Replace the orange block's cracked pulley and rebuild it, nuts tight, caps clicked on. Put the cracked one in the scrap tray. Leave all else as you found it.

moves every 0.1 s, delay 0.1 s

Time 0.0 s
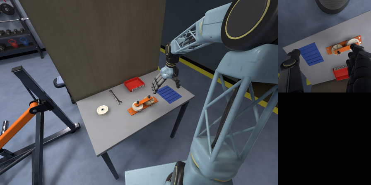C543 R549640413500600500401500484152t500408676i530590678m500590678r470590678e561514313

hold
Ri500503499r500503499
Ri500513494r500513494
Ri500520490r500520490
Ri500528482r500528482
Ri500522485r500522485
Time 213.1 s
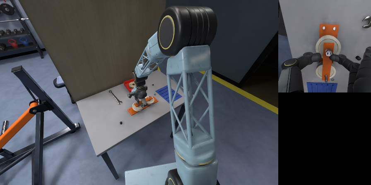C543 R502681409500600500443500582023t500478657i530625657m500524661r470624657e532527336

R485500519
R482501505m500499500
R483499492m500501500
R482499490
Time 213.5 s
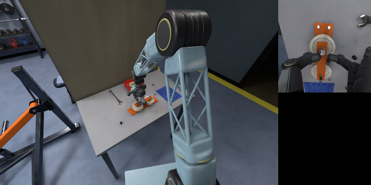C543 R499681413501600500444501583018t500477658i530625657m500519660r470624657e530529339

R481500498t500501500
R482501506m500501500
R493500500t500503499
R510500483t500504499
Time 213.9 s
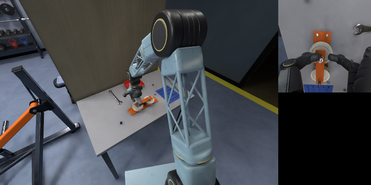C543 R492681411501600500444500583022t500474659i530625657m500520660r470624657e527529339

R520500478t500504499
R517499493t500502500
R513501508t500500499
R515501512t500499500
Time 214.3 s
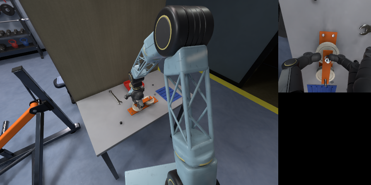C543 R496680406500600501443500582020t500478658i530625657m500522660r470624657e529527336

R518500505
R517500497m500496499
R508500501m500495498
R495500515
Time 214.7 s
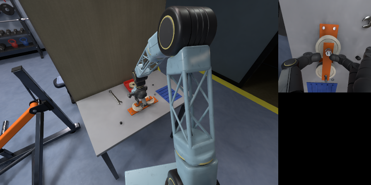C543 R502681409500600500443500582023t500478658i530625657m500524661r470624657e532527336

R485500519m500495498
R482501505m500499500
R483499492m500501500
R482499490m500502501
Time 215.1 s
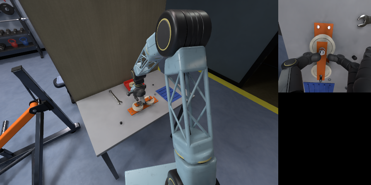C543 R499681413501600500444501583018t500477658i530625657m500519659r470624657e530529339

R481500498
R482501506t500503499
R493500500
R511500483t500504499
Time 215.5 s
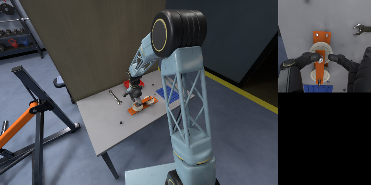C543 R492681411501600500444500583022t500475659i530625657m500520660r470624657e527529339

R521500478t500503499
R518499493t500501500
R512501508
R515501512t500499500
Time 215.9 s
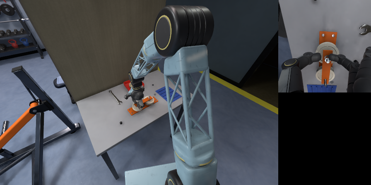C543 R496680406500600501443500582021t500478657i530625657m500523661r470624657e529526336

R518500505m500497499
R517500497t500499500m500496498
R512500493m500495498
R506500494
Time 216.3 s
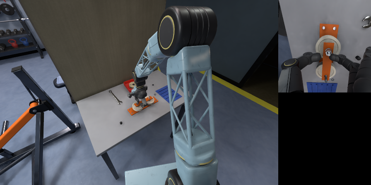C543 R502681409500600500443500582023t500478658i530625657m500524661r470624657e532527336

Rm500494498
hold
hold
hold
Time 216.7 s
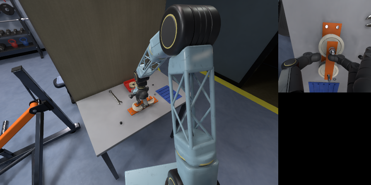C543 R504681408500600500444500583018t500477658i530625657m500519659r470624657e533526335

R492500514m500499500
R484500525m500500501
R481501516
R483501497m500503501
